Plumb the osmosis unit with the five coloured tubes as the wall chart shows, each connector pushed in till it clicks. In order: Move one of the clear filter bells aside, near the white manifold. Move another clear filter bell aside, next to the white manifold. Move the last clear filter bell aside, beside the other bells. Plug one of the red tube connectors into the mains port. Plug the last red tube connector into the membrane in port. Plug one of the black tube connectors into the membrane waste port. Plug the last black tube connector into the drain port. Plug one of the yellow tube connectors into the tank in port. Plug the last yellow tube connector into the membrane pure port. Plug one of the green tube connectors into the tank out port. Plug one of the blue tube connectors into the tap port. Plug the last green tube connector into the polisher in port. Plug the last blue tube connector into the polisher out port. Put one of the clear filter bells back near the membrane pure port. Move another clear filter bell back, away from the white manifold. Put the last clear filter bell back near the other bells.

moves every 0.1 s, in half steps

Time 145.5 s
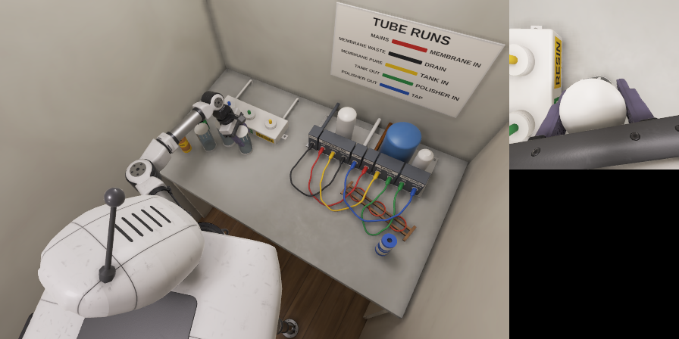C561 R448773434535593489468500405059e376714365

hold
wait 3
R500482500
R503462499498500499500
R510434494
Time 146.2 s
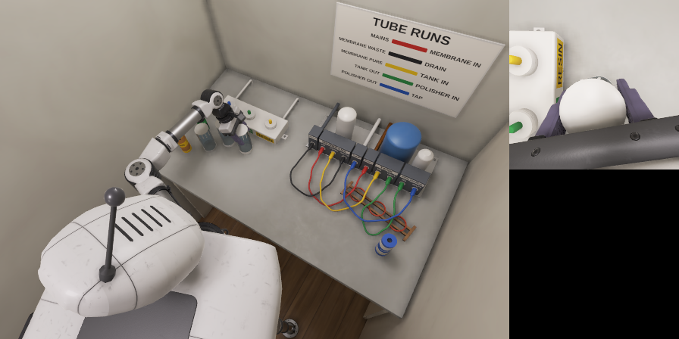C561 R448769434535593488469500405059e377712365

R522416486499500497500
R542408476498500495500
R563416466495500491500
R583436455494500488500
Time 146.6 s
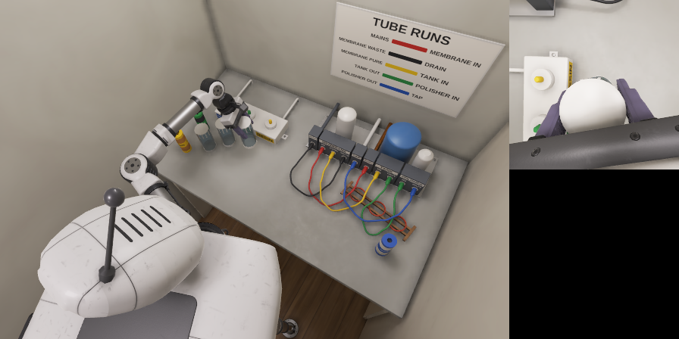C561 R458749427540591486469499405059e378703366

R595456448495500487500
R602474444496500485500
R603486442494500484500
R604494443494500484500
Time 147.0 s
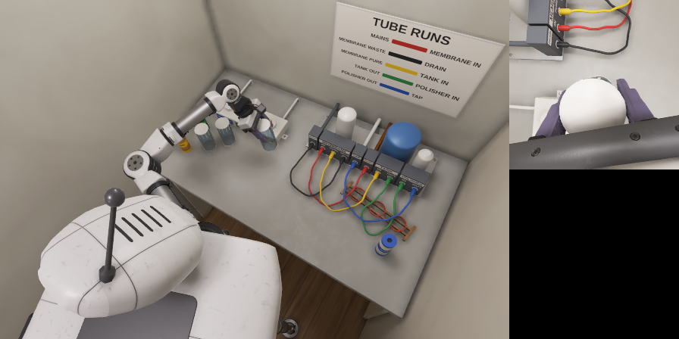C561 R477744417548586484469499405059e380704368

R605498441496500485500
R603502440496500485500
R603506442496500485500e529514523
R599518445496500485500e535518525
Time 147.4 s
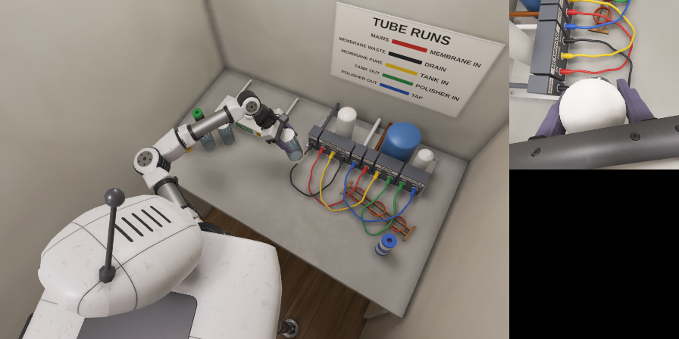C561 R499745404556580481469499405059e386707373

R593530449495500487500e533526524
R573546457496500489500
R552560469497500492500
R529556485
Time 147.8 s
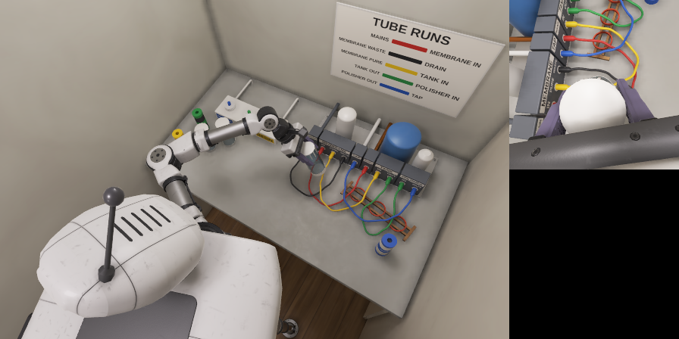C561 R515754394562575479468499405059e393714377

R512544494499500497500
R501524498
hold
hold
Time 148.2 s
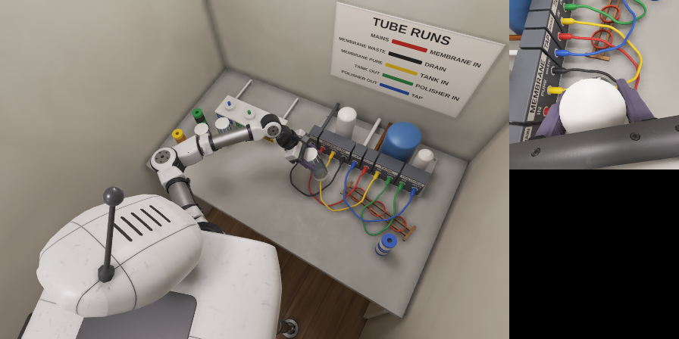C561 R517760393563574478468499405059e393718377

hold
R499502502
R499506502
R500510500
R500510500503500499500
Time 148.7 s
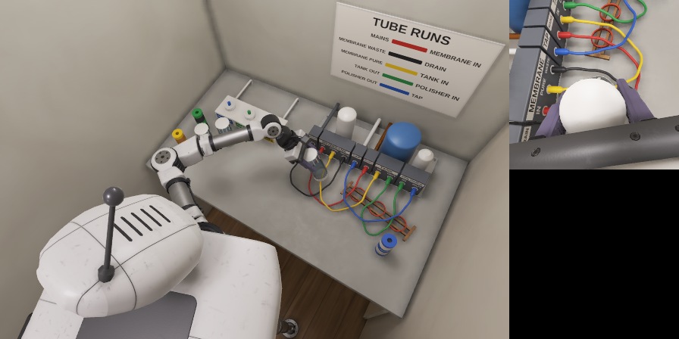C561 R516762394563574478468499405059e393718377

R500510500
R500510500
R500512500
R498512499
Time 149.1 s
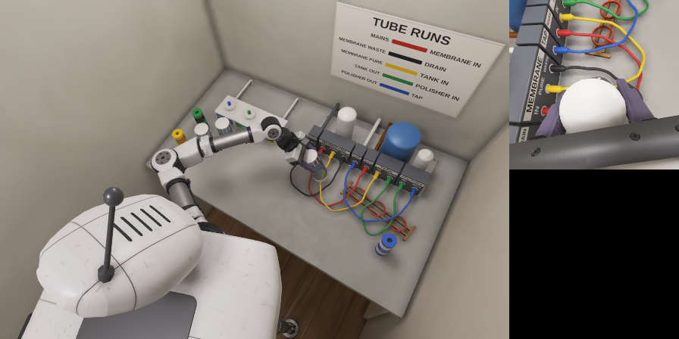C561 R517764394564574479468501405059e393719377

R498512499
R500512500
R500512500
R500512500
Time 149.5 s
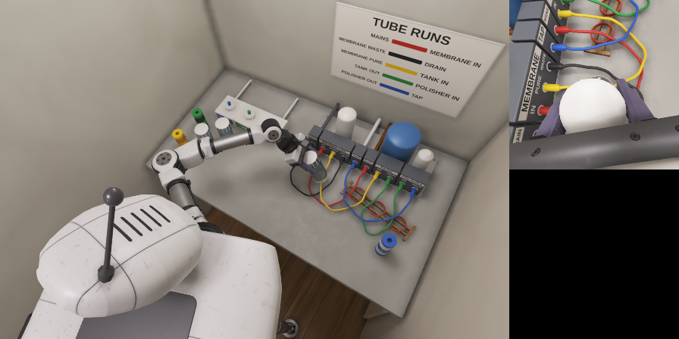C561 R516766394564574479468501405059e393721376

R500510500
R500512500
R500512500
R500512500
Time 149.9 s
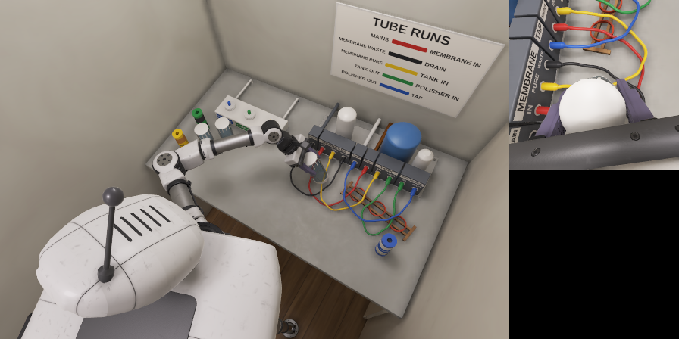C561 R516768394564574479469501405059e393722376

R501512498
R501514498
R500512500
R500512500
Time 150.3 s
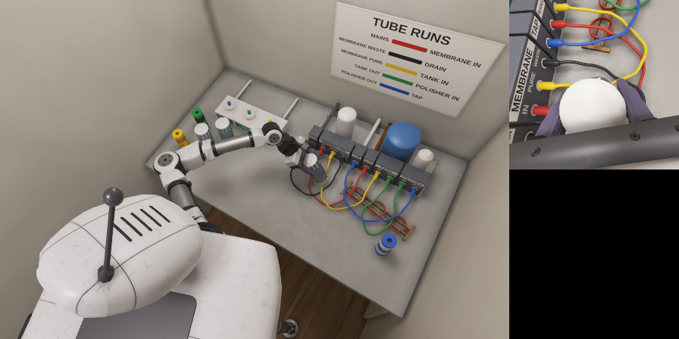C561 R516771393564574479468501405059e393723376

R500500500500500500500
hold
hold
hold
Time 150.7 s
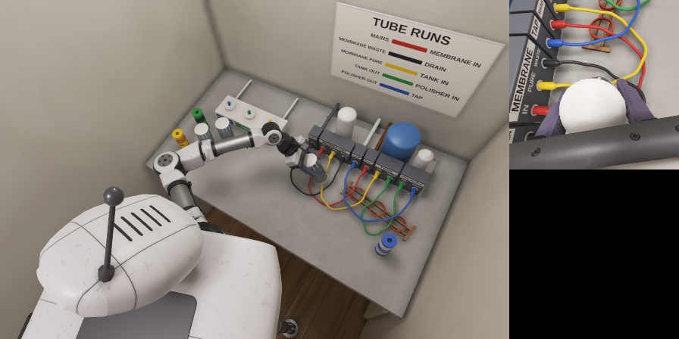C561 R516770393564574479468501405059e393723376

hold
hold
R490500502499500502500
R481498507
R474498508
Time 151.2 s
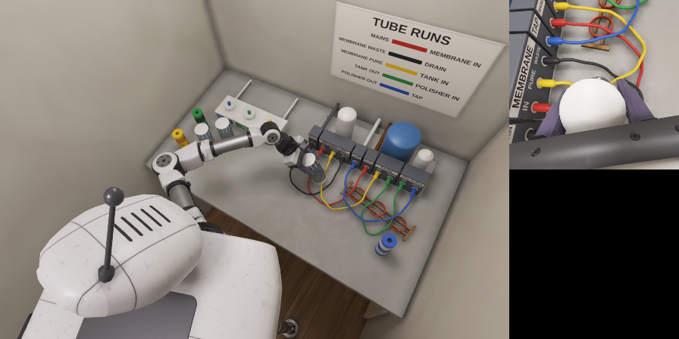C561 R515770394564574479468501405059e392723375

R472500509
R474502508500500504500
R480502506500500509500
R497504501504500520500
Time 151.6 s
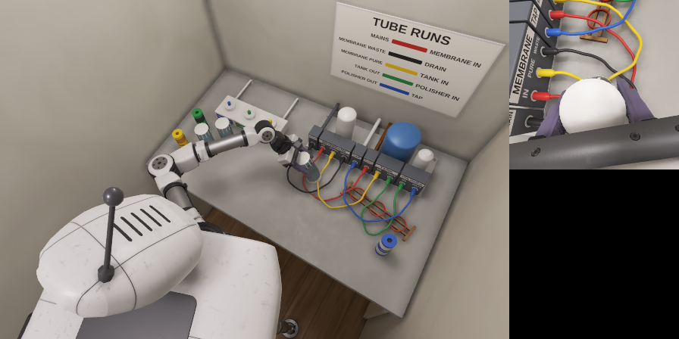C561 R510770396562575479468500405059e389722374

R516508494508498530500
R528508491512498536500
R528508491512500536500
R525506494510500527500
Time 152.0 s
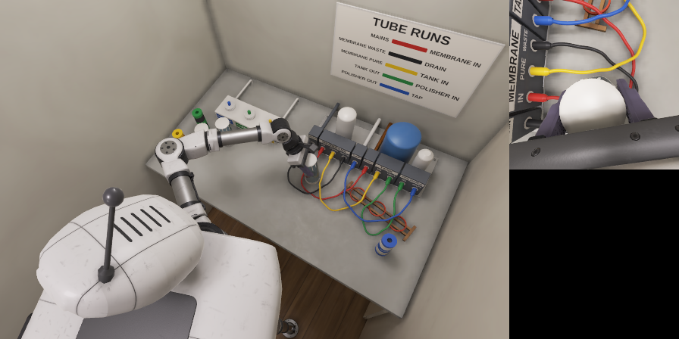C561 R514772394543589486469499405059e402708381

R525502494507500519500
R524500491
R524500491
R515502496
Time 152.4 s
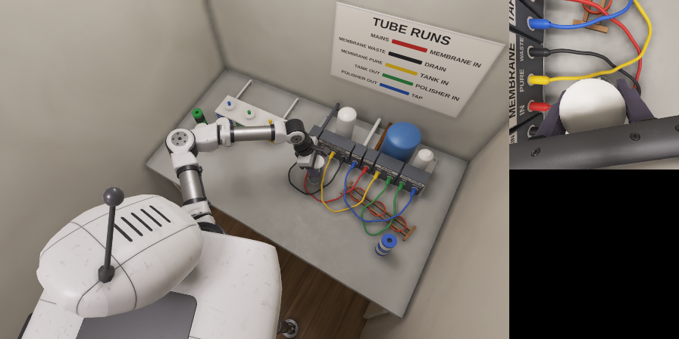C561 R519772392535593488469500405059e411703384

hold
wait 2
R500498500500500500522
hold
hold
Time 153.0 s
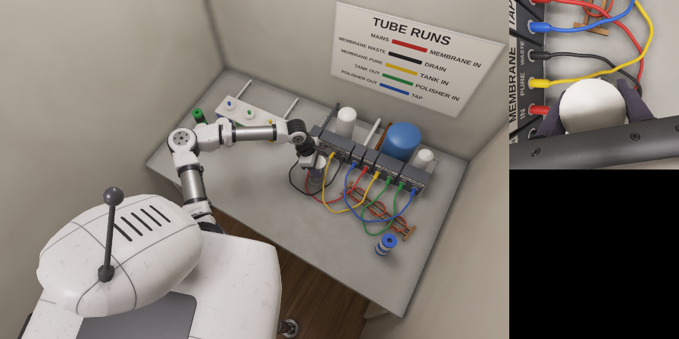C561 R520772392535593488469500405059e411703384

hold
hold
R500502500
hold
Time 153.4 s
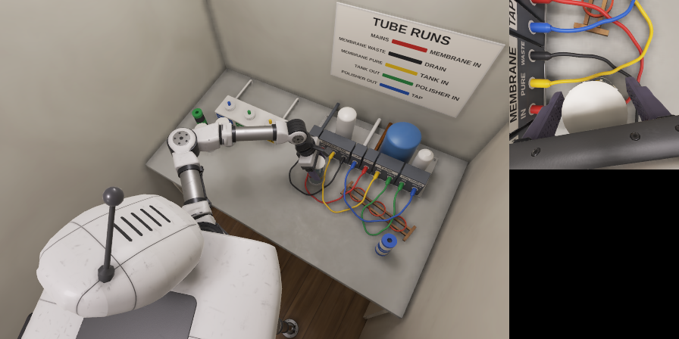C561 R520772392535593488469500405081e411703384

hold
R500490500
R500476500
R500454500
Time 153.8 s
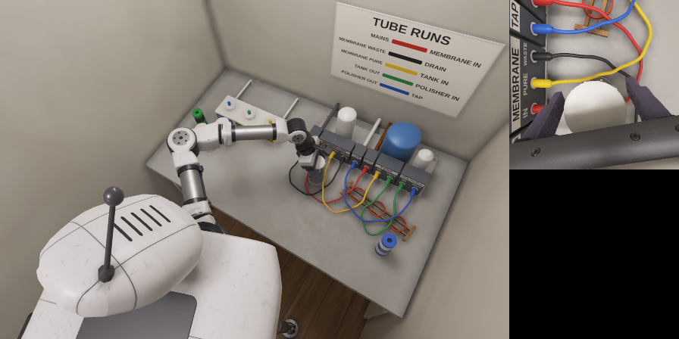C561 R520770392535593488469500405081e411702384

R499436502
R500432500
R500446500
R500466500
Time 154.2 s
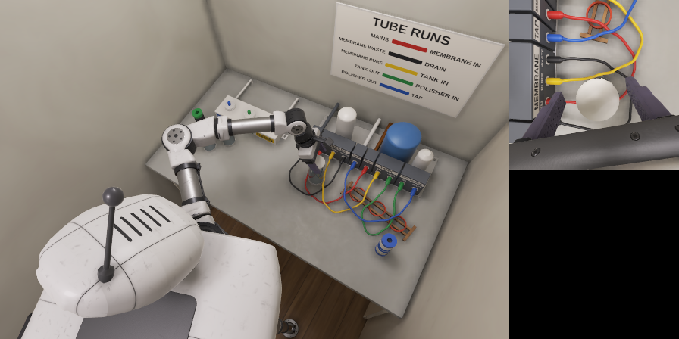C561 R520757392535593488469500405081e410696383

R500484500
hold
hold
hold
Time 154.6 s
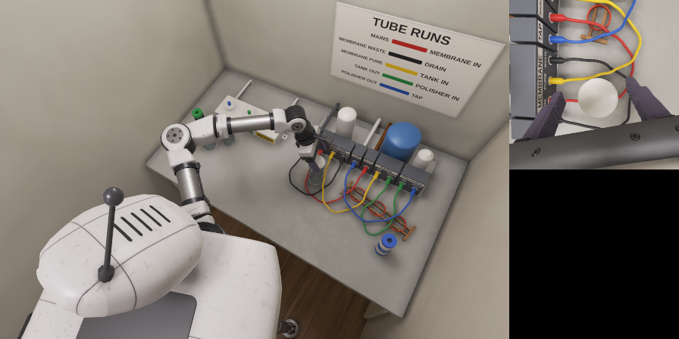C561 R520755392535593488469500405081e410695383

R487502509
R469502519
R443502533
R422500543
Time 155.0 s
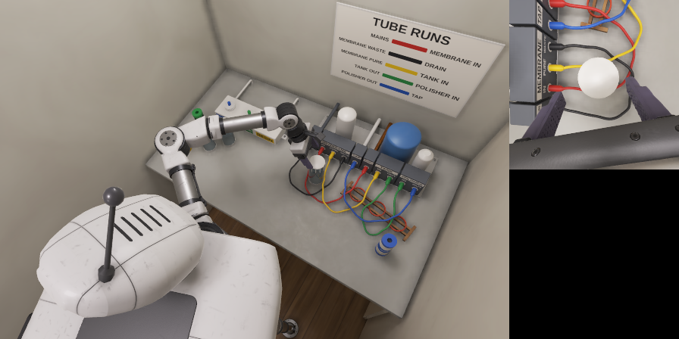C561 R511756397535593488469500405081e405696381

R406502553
R398502556
R396504557500500500500
R395502559
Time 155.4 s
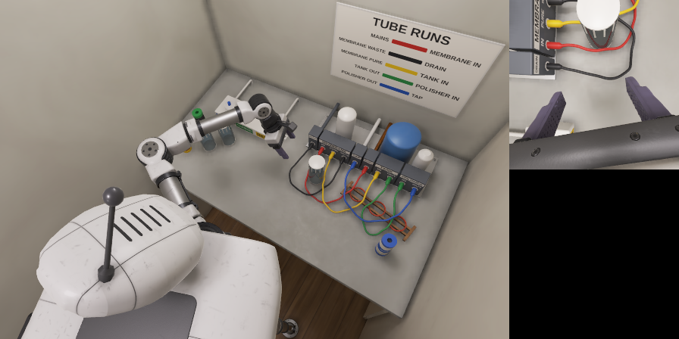C561 R490756410535593488469500405081e391699375

R397502560
R397502558
R396504557
R395504559
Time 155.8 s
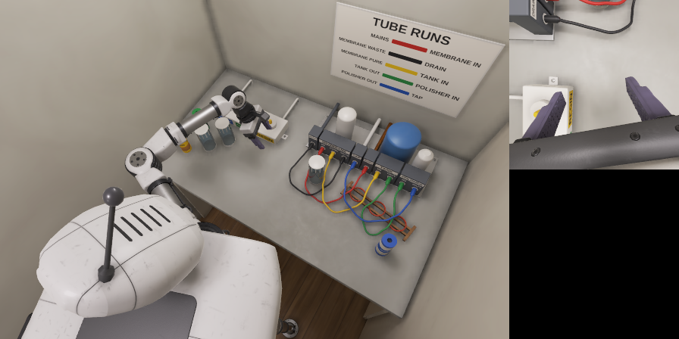C561 R468756423536593488469500405081e381702369

R395502559
R397502558
R397502558
R397502558
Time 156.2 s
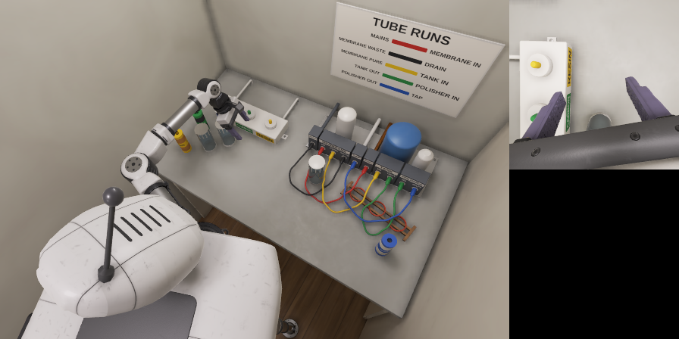C561 R446757436535593488469500405081e377705366

R403502556
R413502548
R436502536
R458502524
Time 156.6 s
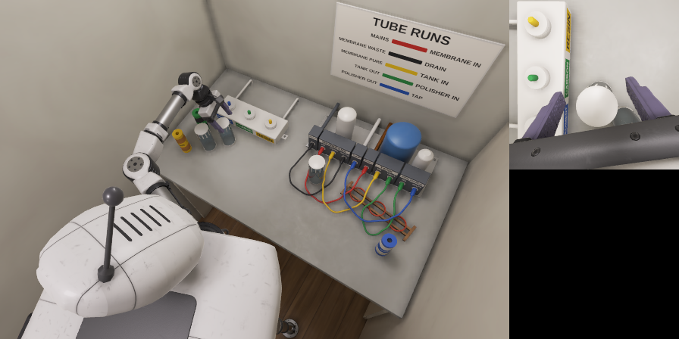C561 R430757445536593488469500405081e378706366

R481502513
hold
R500500500
hold
R500502500501500498500
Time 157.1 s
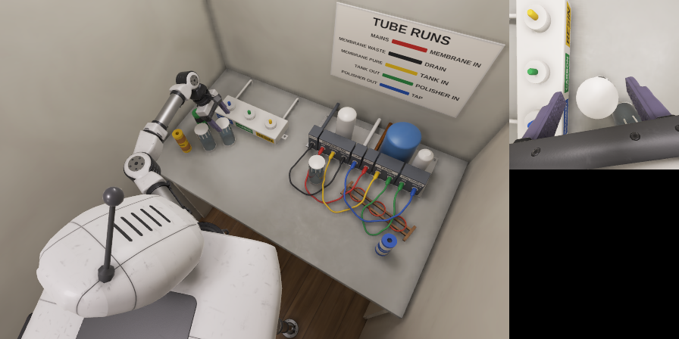C561 R428757446535593488469500405081e379706367

R498518499
R498536499
R498548499
R501554498
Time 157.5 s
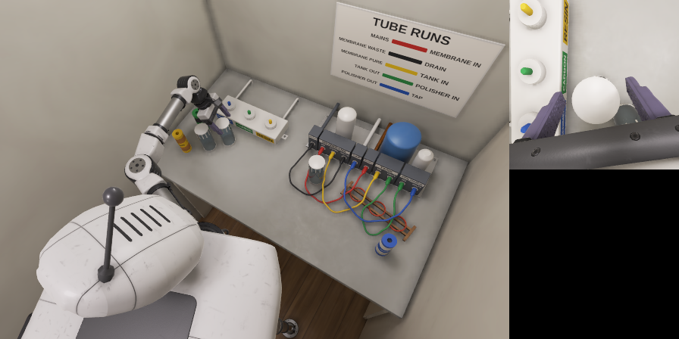C561 R428764446536593489469501405081e378709367

R500550500
R500542500
R500524500
hold
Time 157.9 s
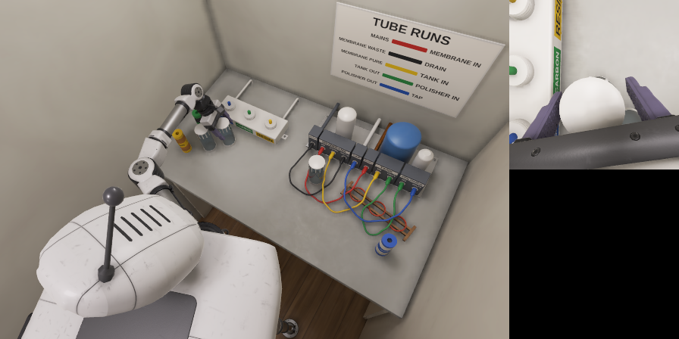C561 R428772446536593489469500405081e378714367

R500500500
R500500500500500500474
hold
hold
hold
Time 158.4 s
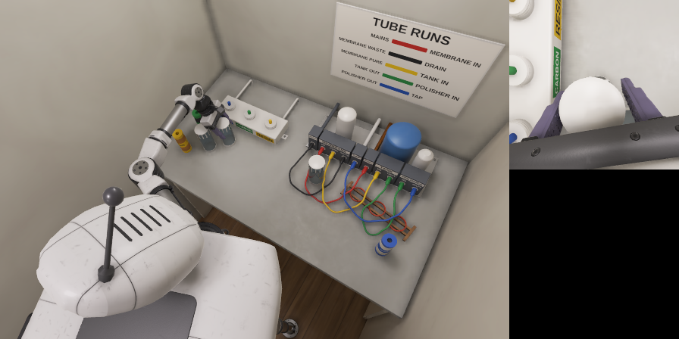C561 R428772446536593489469500405063e378714367

hold
hold
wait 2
R504484495
R510470487
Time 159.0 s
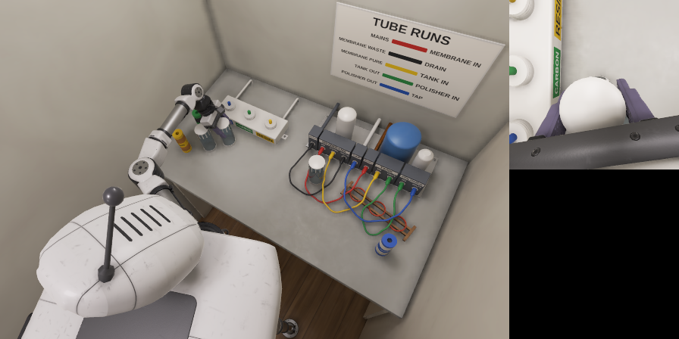C561 R428771446536593489469500405059e378713366

R531462466
R553464443
R572476428e474478475
R578490420498500499500e478480476
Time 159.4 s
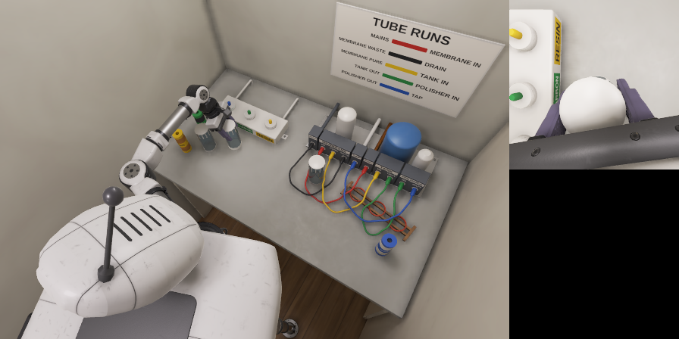C561 R438765435536593489469501405059e373709362

R581498417e483490481
R581502417
R583502418
R581504417
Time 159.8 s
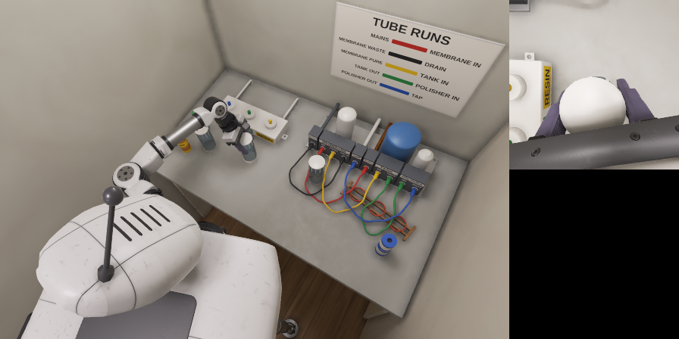C561 R455765417536593489469500405059e371707359

R582504415
R581504417
R577504421
R569502429
